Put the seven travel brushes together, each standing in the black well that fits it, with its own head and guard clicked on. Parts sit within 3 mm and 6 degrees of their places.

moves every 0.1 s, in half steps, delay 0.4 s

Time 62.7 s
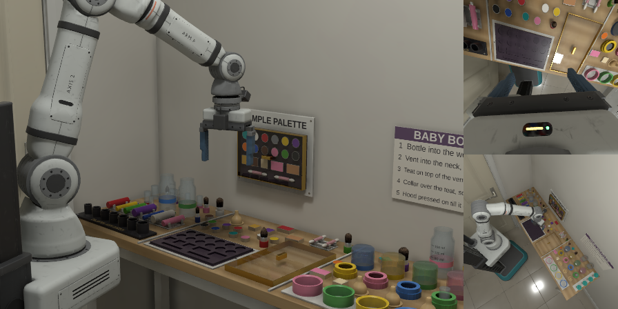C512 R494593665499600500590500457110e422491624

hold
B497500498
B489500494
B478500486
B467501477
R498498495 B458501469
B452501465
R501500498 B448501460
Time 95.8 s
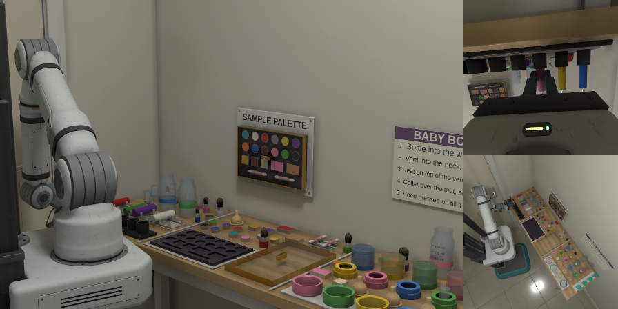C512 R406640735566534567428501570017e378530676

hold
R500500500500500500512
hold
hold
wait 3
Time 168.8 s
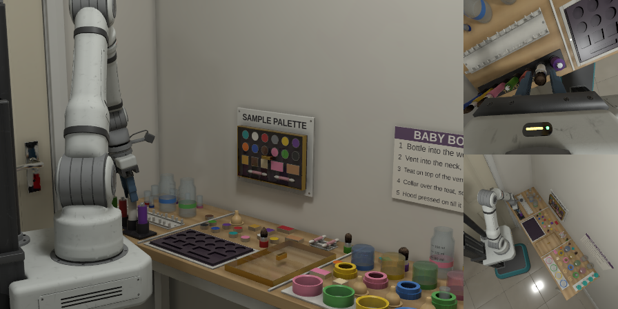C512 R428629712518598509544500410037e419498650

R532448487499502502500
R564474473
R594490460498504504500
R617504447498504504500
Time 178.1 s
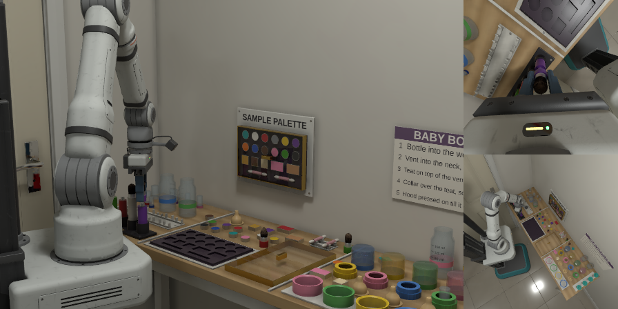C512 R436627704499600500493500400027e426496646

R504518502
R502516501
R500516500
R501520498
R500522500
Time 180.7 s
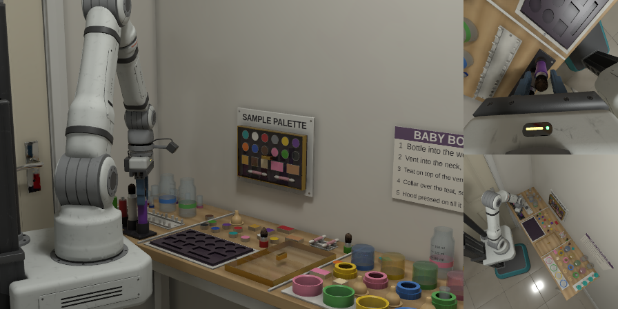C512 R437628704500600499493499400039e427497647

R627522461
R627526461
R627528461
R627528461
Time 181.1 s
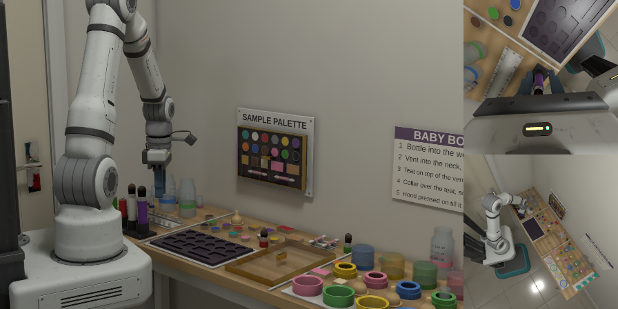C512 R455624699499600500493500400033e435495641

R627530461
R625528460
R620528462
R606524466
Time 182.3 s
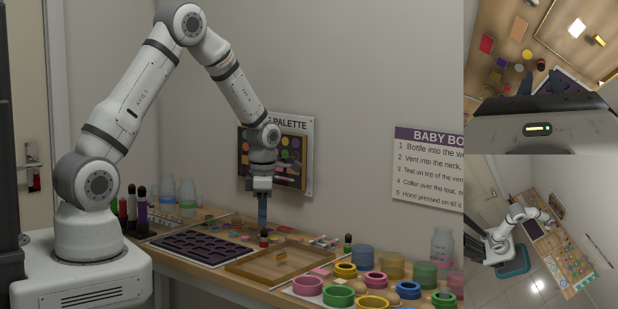C512 R517637680499600500493500400033e468508643

R500518500
R500536500
R500556500
R502562501
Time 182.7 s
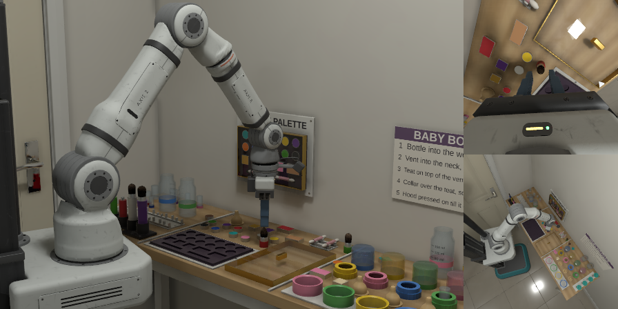C512 R518637680499600500493500400033e469509643

R500554500
R500538500
R498518499
hold
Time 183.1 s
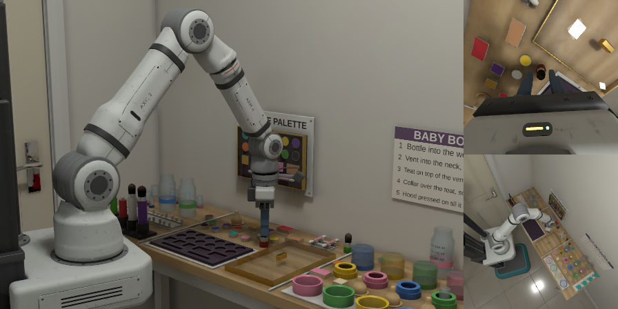C512 R518647680499600500493500400033e473514646

hold
R500498500500500500481
hold
hold
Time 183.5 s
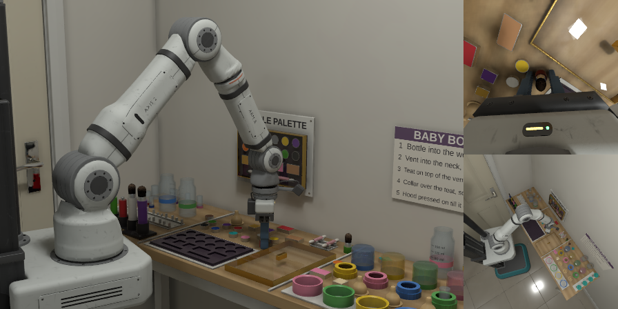C512 R518652680499600500493500400033e476516648

hold
hold
hold
hold
hold
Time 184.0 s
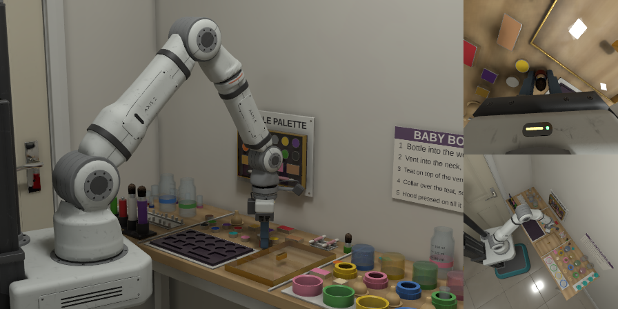C512 R518652680499600500493500400024e476516648

R497484501
R491468504
R470450518
R445440532
R421432546
R408430553500500500500
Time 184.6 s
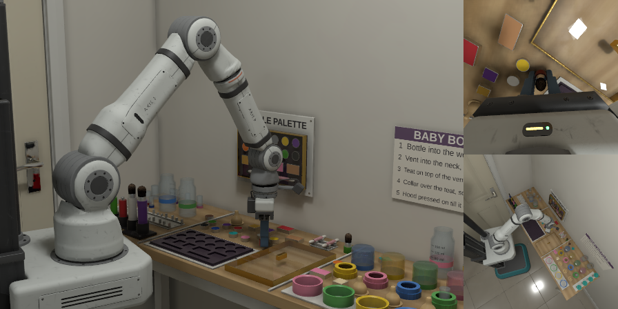C512 R517649680499600500493500400023e474514647

R401434558
R398438559
R395444562
R392450562
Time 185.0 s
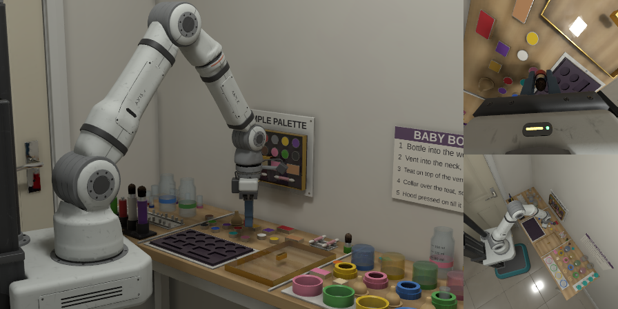C512 R503636689500600500493500400023e460506647

R388462565
R387472567
R386486569
R385496568
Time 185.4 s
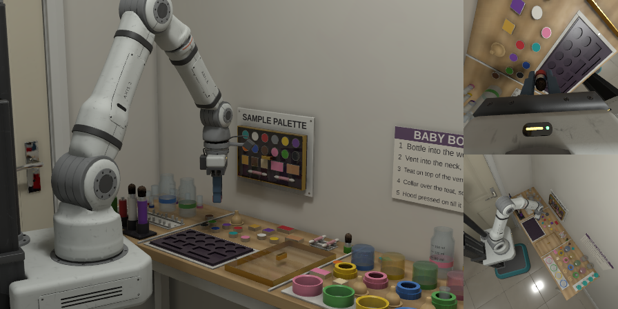C512 R484625699500600500493500400023e449501646

R386508566
R383516562
R381522550
R379524531
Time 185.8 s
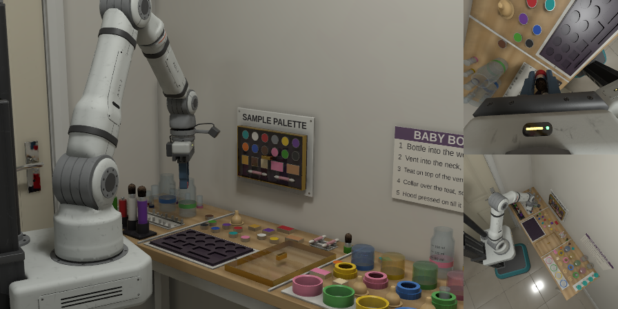C512 R461620713501600499493499400023e437499648

R395522505
R415518484
R445514475
R468510476
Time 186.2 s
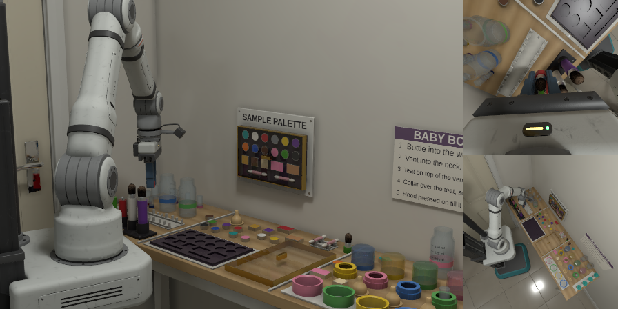C512 R437623723501600499493499400023e428501655

R485504485
hold
R500500500
hold
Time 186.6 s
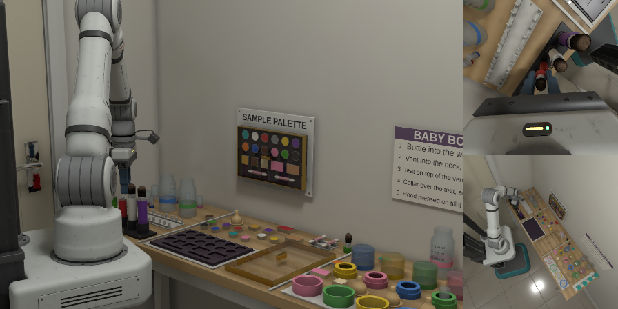C512 R422627721500600500493500400023e421501656

hold
hold
R500508500
R500514500
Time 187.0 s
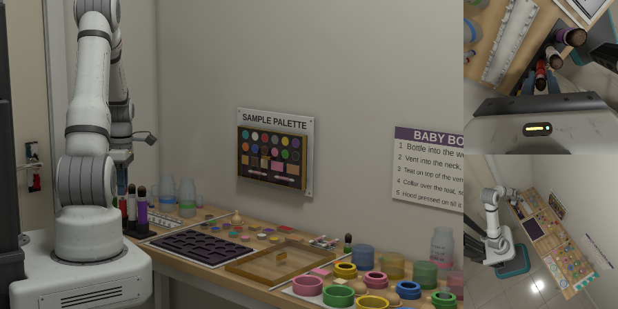C512 R421627719500600500493500400023e420501656

R501518498499500502500
R500516500
R500516500
R500518500
R500522500
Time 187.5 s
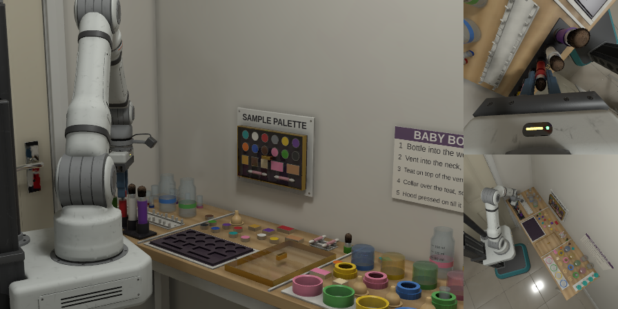C512 R421630719500600499493499400023e420502657

R500524500
hold
hold
R501510498
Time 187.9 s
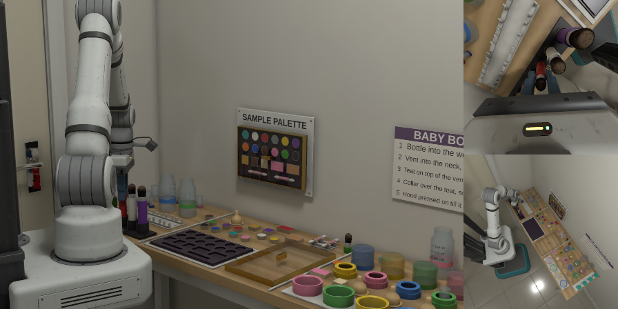C512 R421631719499600499493499400023e420502658

R501500498500500500512
R501498498
hold
R500498500
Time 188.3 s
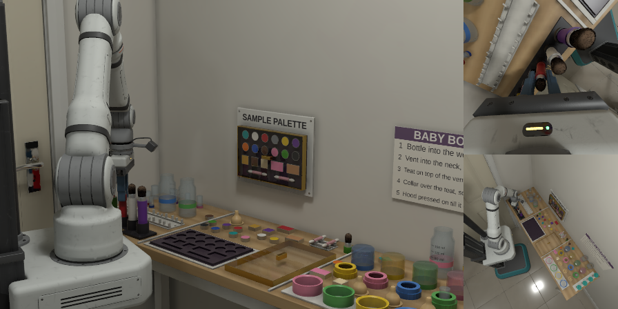C512 R421631719499600500493500400023e420503659

hold
hold
hold
R500480500
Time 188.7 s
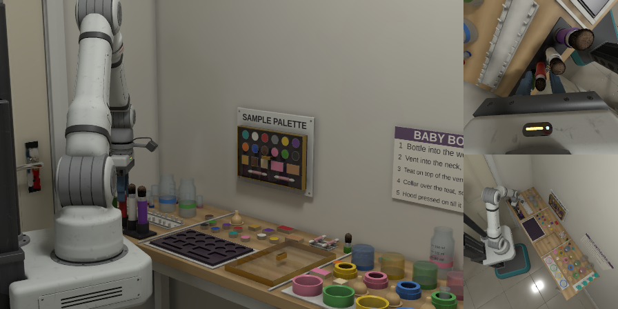C512 R421631719499600500493500400035e420502658

R500456500
R500428500
R501416498
R512426495499502497500
R531446489
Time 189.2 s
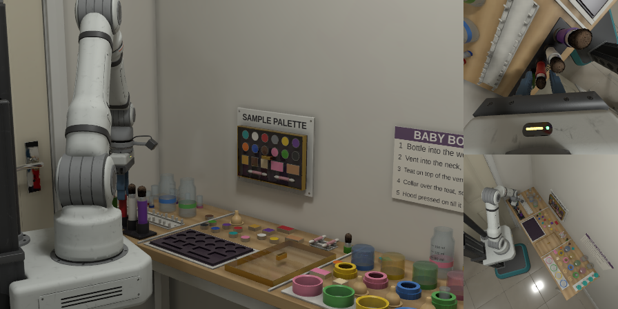C512 R421627719499600500493500400035e420501655

R564470478497504494500
R598488466497506489493
R620504458496508486500
R630516456496508486500
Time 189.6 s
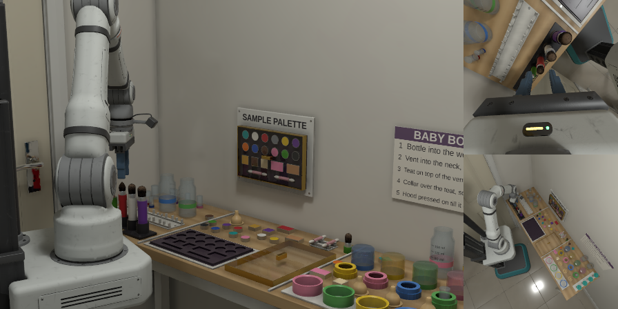C512 R422614719500600500492500400035e420497648

R634524453496508486500
R635526454497508485500
R634526453495508484500
R633526455495508484500
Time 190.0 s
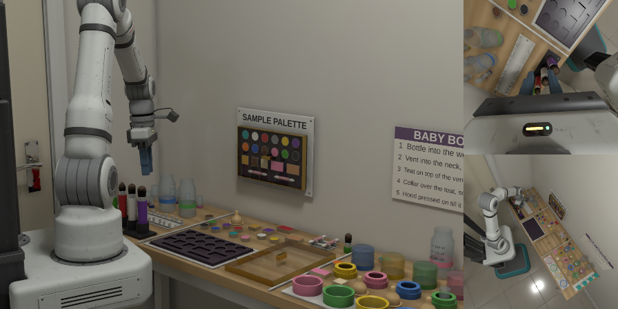C512 R442612712507600497488498401028e425494642

R634528453497508485500
R635528454497510485500
R635526454497510485500
R634526456495508484500
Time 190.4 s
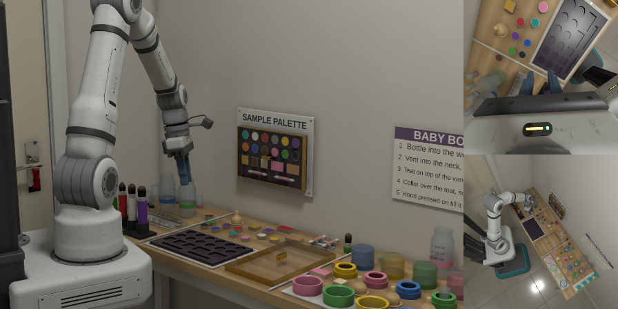C512 R470617703516599494482497402028e433495642

R634526453495508484500
R634528453497508485500
R634528453497508485500
R634526453497508485500
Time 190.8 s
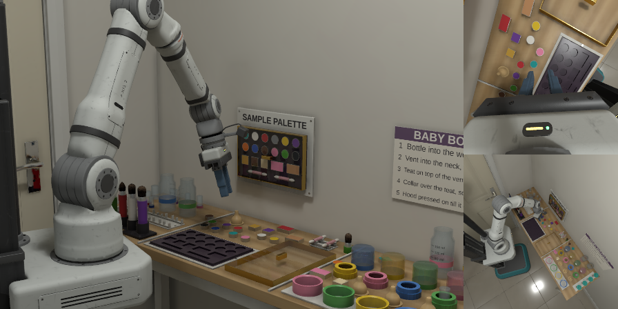C512 R497622694525596490475497403028e444499645

R634526456497508485500
R634526456498508483500
R633528455495508484500
R628526455495508484500
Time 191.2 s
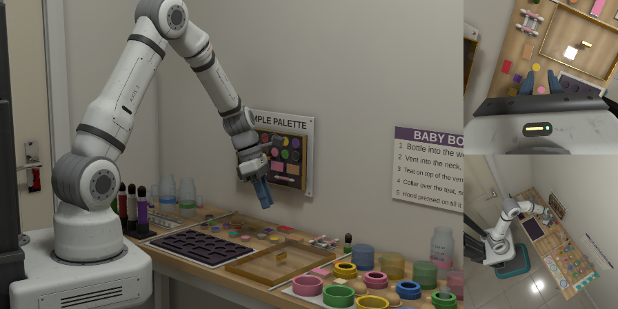C512 R524628684533593486469497405028e458504646

R616524462496508486500
R597520468498506487500
R571514477498504490500
R546508486
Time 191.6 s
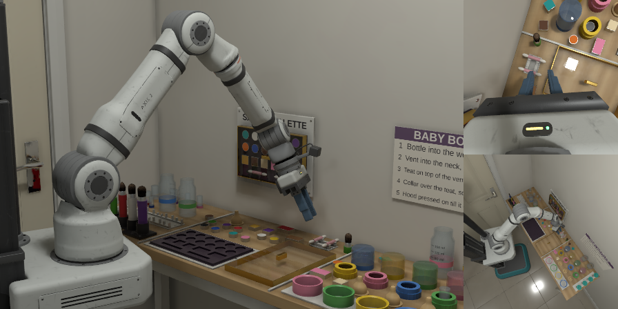C512 R551633675542589481463498407028e472513647

R523504494
hold
R500500500
hold
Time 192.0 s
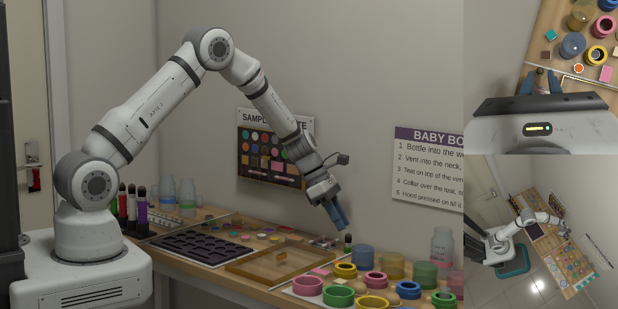C512 R569637669547585478459499409028e483521646

hold
hold
R500516500
R499532502
R499552502
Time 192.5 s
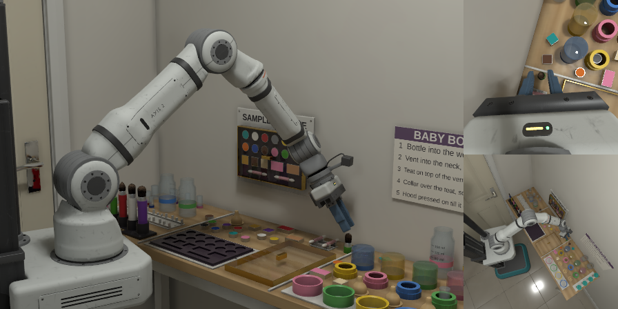C512 R571637668548585478460499409028e485523646

R499558502
R498552499
R500536500
R500516500
hold
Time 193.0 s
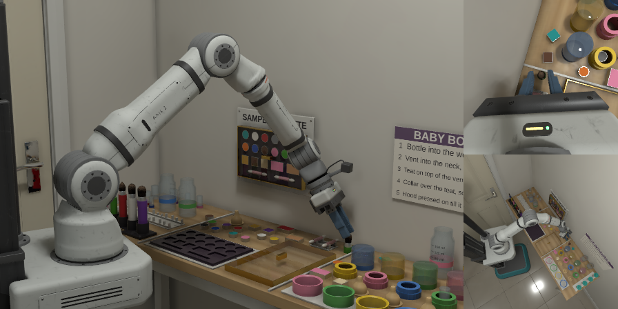C512 R571643669548585478459499409028e487526647

hold
R498498499500500500472
hold
hold
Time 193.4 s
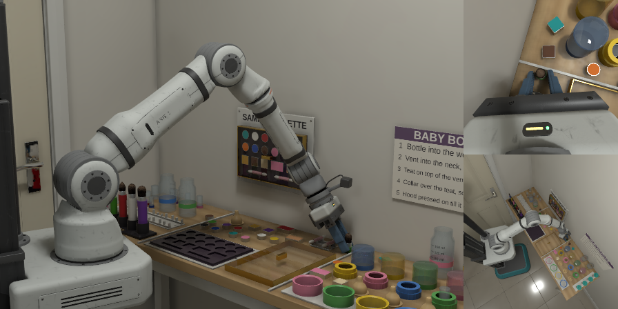C512 R571651669548585478459499409028e490531649

R500500500
hold
hold
R500482500
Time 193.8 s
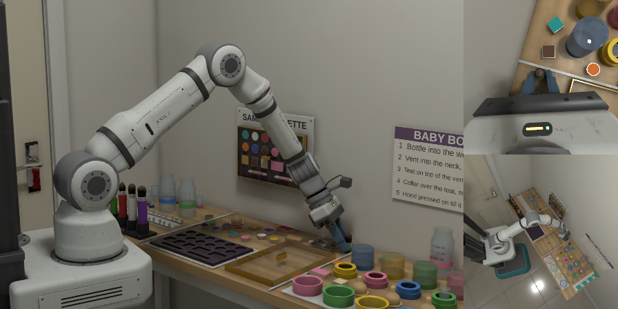C512 R570651669548585478459499409021e490531649

R500462500
R498452499
R493458501
R475468509500496500500
R451472519500490500500
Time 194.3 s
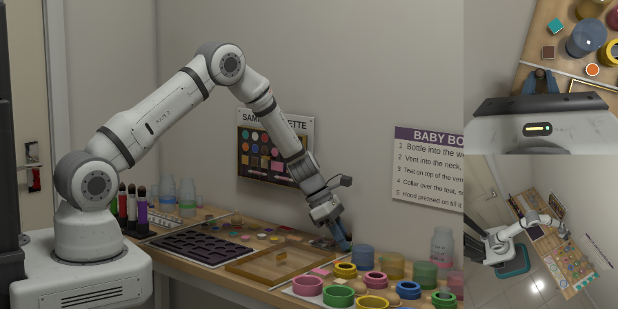C512 R571649669548585478460499409021e490530649

R418472531500484500500
R395468539500478500500
R381468545500476500500
R378468546500474500500
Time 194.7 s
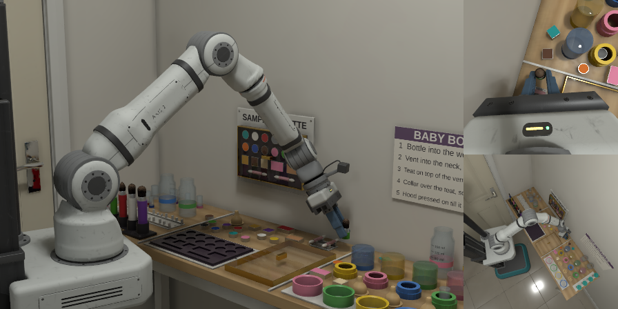C512 R567641670548585479461499408021e485524647

R375470547500474500500
R375470547499474502500
R375470547499474502500
R375470547501474503500
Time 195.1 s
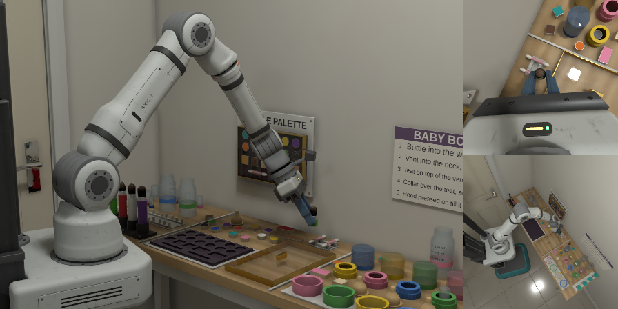C512 R543634679552585488478500402021e468511648

R374470549502474501500
R374468549500474500500
R374468549499474502500
R374470549499474502500
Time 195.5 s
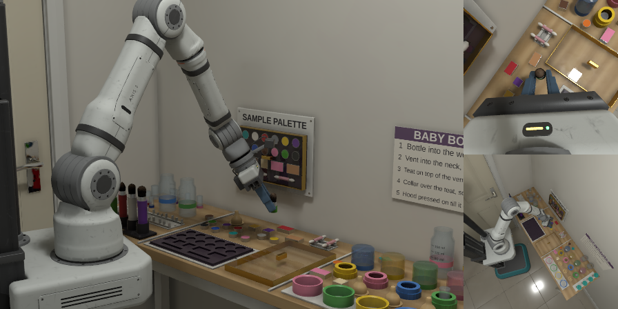C512 R517627688553585498497499400021e452502647

R375470547501474503500
R375470547500474500500
R374468549500474500500
R374470549499474502500
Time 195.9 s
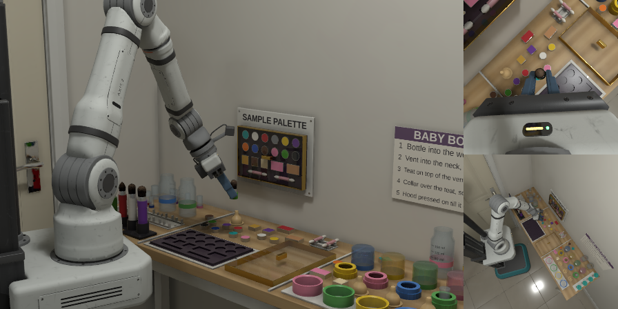C512 R495621697552585506513499401021e441497644

R374470549501474503500
R374468549501474503500
R373470550499472502500
R373472550499472502500
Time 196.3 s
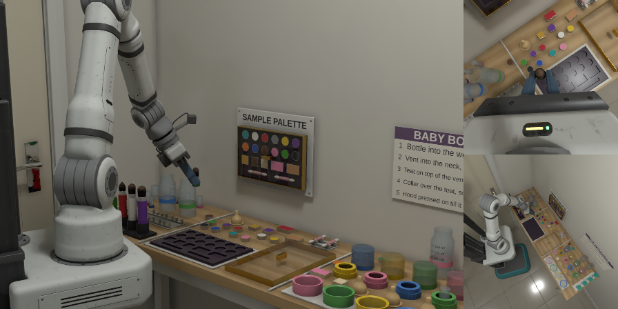C512 R466614707550585516533499405021e426493639

R373482550500472500500
R374496549502472501500
R385524545501472503500
R402550539499472502500
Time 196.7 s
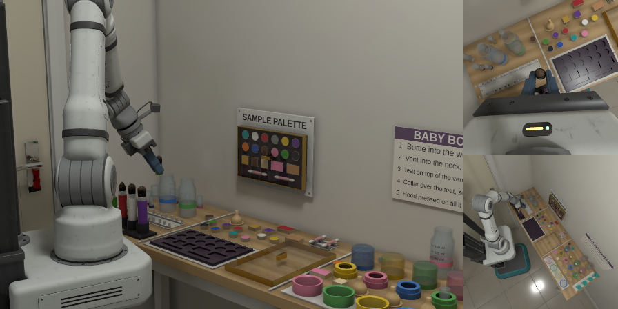C512 R444609715547585524548499412021e420492636

R436570527499478502500
R465578515500484500500
R486566506502490501500
R496544503
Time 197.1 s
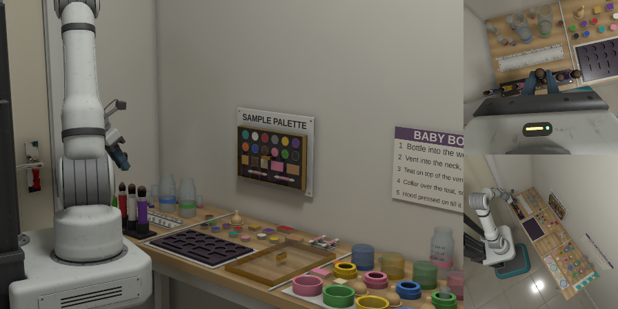C512 R420610724541585533564499423021e412494640

R500522500
hold
hold
hold
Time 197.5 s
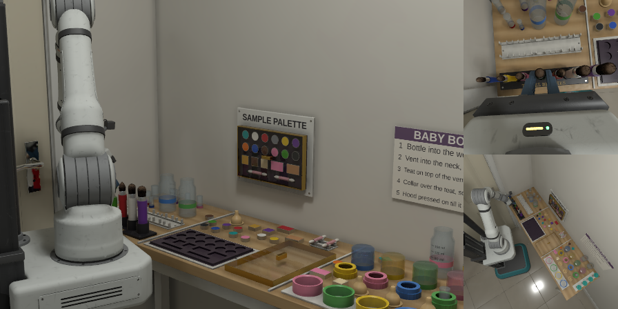C512 R413625727537585537572500430021e406500652

hold
R500506500
R498514499
R498518499
R498516499
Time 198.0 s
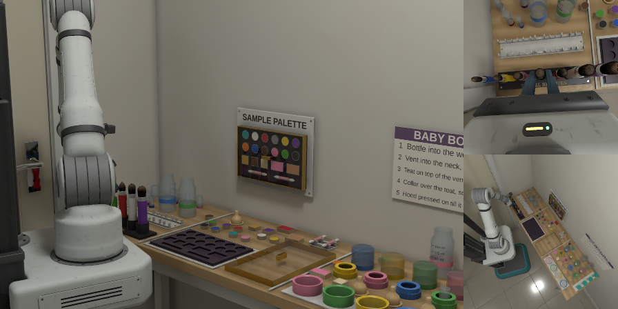C512 R413626727537585537572500430021e406500653

R500516500
R500520500
R500522500497498501500
R500522500
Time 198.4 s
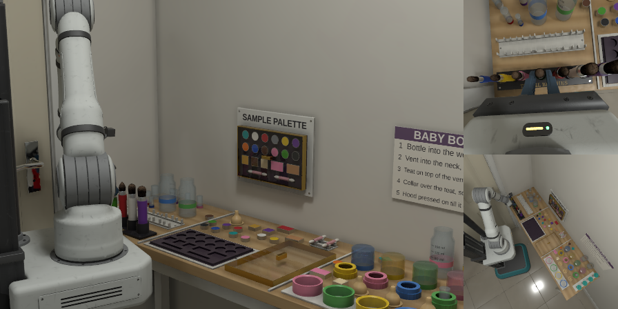C512 R413629727537585538571500430021e405501655

R500522500
hold
hold
R500512500
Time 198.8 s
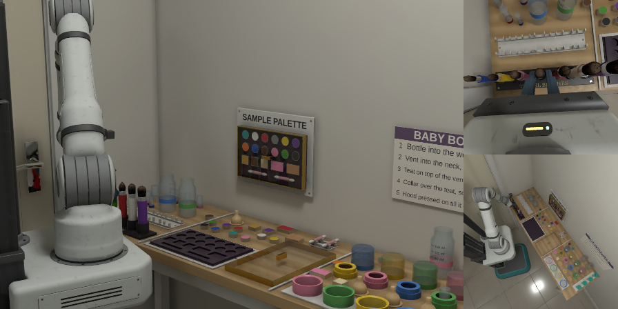C512 R413630727537584538572500430021e405502656

R500502500496500503510
R501500498
hold
hold
hold
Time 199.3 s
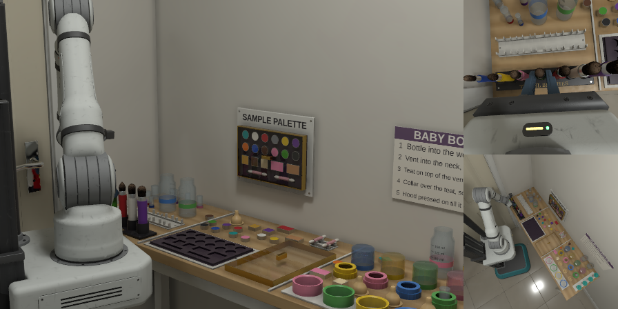C512 R413630727538584539572500430021e405502656

hold
hold
hold
hold
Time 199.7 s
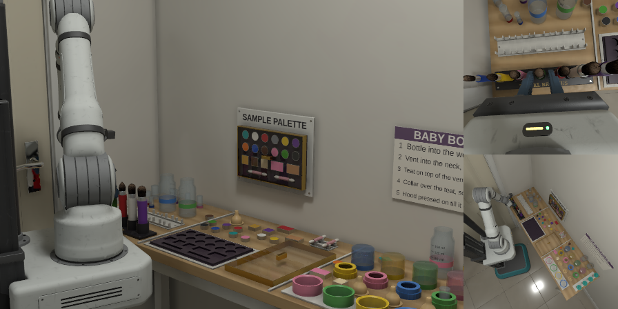C512 R413630727537585537572499430031e405502656

R500478500
R499454502
R504432509499502502500
R512428520
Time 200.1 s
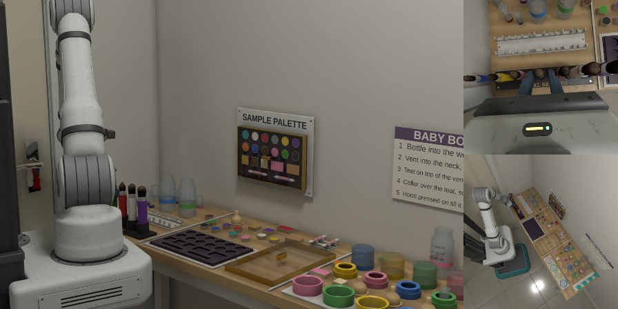C512 R413630727537585537572499430031e405502656

R526450548495506504500
R537488574494508506500
R548530598492510507500
R554558608493512510495
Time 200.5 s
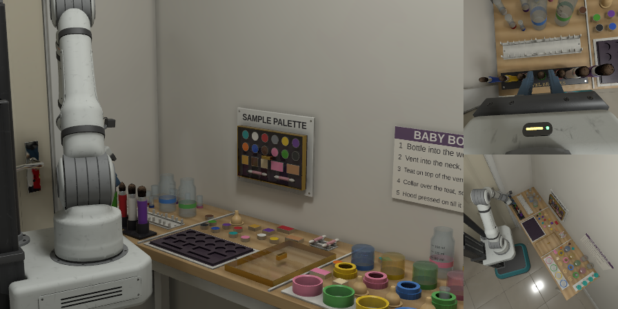C512 R414618729536586537571500430031e408498648

R556574607493512510500
R555578604494512508500
R549572592494510506500
R538560577496508507500
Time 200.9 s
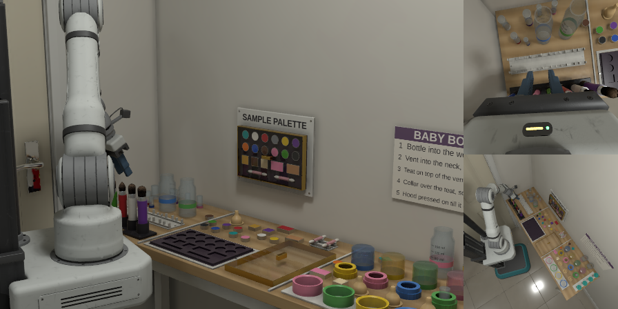C512 R423621746534589529566500425031e412505662

R527542555497506505500
R519528537
R508512518500502500500
hold
